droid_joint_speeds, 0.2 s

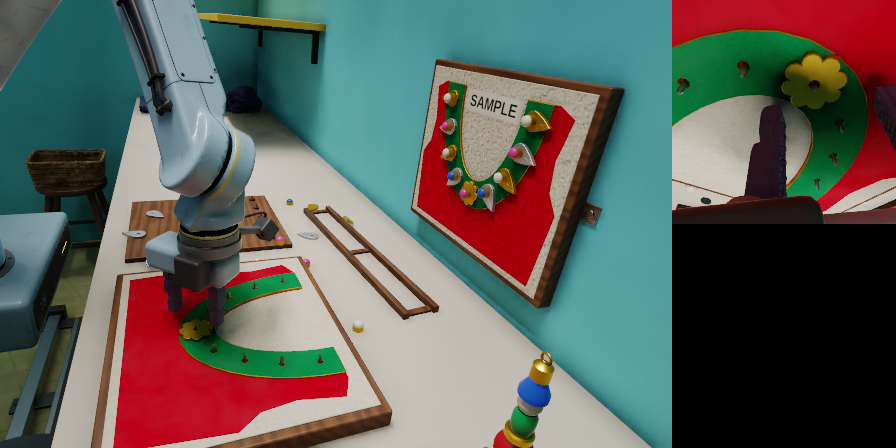R joints 13 35 -30 121 21 38 58, 410 -249 59, 0 0 -100, -74 68 0, 51. Torso joints 480. Base. Camera 371 -696 385, 36 84 -41, 93 -36 8

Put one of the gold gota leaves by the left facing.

[-0.35, -0.06, 0.01, -0.11, -0.33, 0.14, -0.02, 0.29, 0.000, 0.000, 0.000, 0.00]
